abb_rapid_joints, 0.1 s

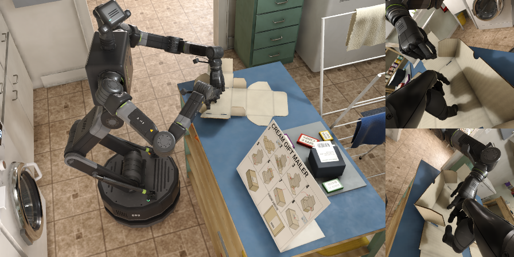R joints 61 39 -56 107 76 -70 -24, 465 -87 65, 15 -2 -99, 21 98 1, 2, tips 18 32 106, 19 53 107, 6 45 63, -10 42 56, -22 42 51. L joints 58 24 -51 85 79 -78 -51, 499 40 17, 12 -1 -99, 8 100 0, 34, tips 13 -19 124, 15 -91 125, 6 -44 73, -10 -41 65, -22 -40 58. Torso joints 280. Base. Camera 402 -1499 1412, -2 68 -73, 100 -2 -4
T_ROB_R: MoveAbsJ [61.2,39.4,-55.6,106.7,76.3,-70.2,-24.3], vmax, fine, tool0;
T_ROB_R: g_MoveTo 1.7;
T_ROB_R: Set_thumb [18.0,32.3,105.7];
T_ROB_R: Set_index [19.4,53.2,107.5];
T_ROB_R: Set_middle [6.4,44.8,62.6];
T_ROB_R: Set_ring [-10.4,41.9,56.2];
T_ROB_R: Set_little [-21.9,41.7,51.0];
T_ROB_L: MoveAbsJ [58.0,24.0,-51.1,85.3,79.3,-78.0,-51.1], vmax, fine, tool0;
T_ROB_L: g_MoveTo 33.9;
T_ROB_L: Set_thumb [13.1,-18.7,124.0];
T_ROB_L: Set_index [15.3,-91.3,125.5];
T_ROB_L: Set_middle [6.0,-43.9,72.5];
T_ROB_L: Set_ring [-9.9,-40.6,64.6];
T_ROB_L: Set_little [-21.5,-39.5,58.3];
Set_torso [280.5];
Set_base [0.0,0.0,0.0];

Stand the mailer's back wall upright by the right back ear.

T_ROB_R: MoveAbsJ [63.8,37.1,-55.0,100.3,77.1,-70.5,-28.9], vmax, fine, tool0;
T_ROB_R: g_MoveTo 18.5;
T_ROB_R: Set_thumb [17.0,22.0,106.2];
T_ROB_R: Set_index [17.3,68.8,107.5];
T_ROB_R: Set_middle [6.4,43.8,68.6];
T_ROB_R: Set_ring [-9.9,39.9,60.9];
T_ROB_R: Set_little [-21.4,40.1,55.7];
T_ROB_L: MoveAbsJ [56.6,24.3,-51.1,84.0,79.6,-77.2,-52.8], vmax, fine, tool0;
T_ROB_L: g_MoveTo 51.4;
T_ROB_L: Set_thumb [15.3,-2.3,124.7];
T_ROB_L: Set_index [15.2,-91.6,125.8];
T_ROB_L: Set_middle [6.0,-43.9,72.7];
T_ROB_L: Set_ring [-10.0,-40.6,64.2];
T_ROB_L: Set_little [-21.4,-39.5,58.8];
Set_base [-0.1,0.0,0.0];
